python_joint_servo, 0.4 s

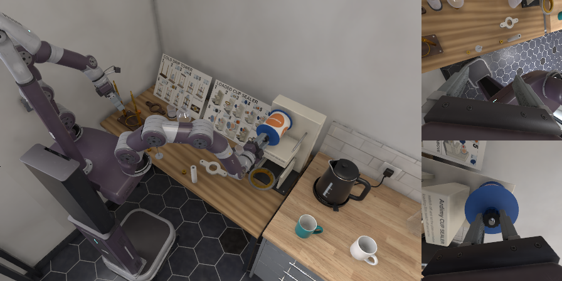R joints 67 48 32 75 -57 -76 85, 445 -629 345, 98 -21 0, 10 43 90, 34. L joints -13 -7 -2 142 37 43 129, 280 46 437, 6 -43 -90, -62 -73 30, 94. Torso joints 917. Base. Camera -413 -777 1352, 57 28 -77, 44 -90 -1
right.servo_j([1.171, 0.844, 0.561, 1.304, -1.003, -1.325, 1.477])
right.gripper.move(0.034)
left.servo_j([-0.222, -0.126, -0.026, 2.484, 0.640, 0.747, 2.249])
left.gripper.move(0.094)
torso.move(0.917)
base.move(0.000, 0.000, 0.000)

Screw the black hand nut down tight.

right.servo_j([1.172, 0.858, 0.525, 1.333, -0.996, -1.325, 1.803])
right.gripper.move(0.020)
left.servo_j([-0.225, -0.127, -0.026, 2.484, 0.640, 0.746, 2.252])
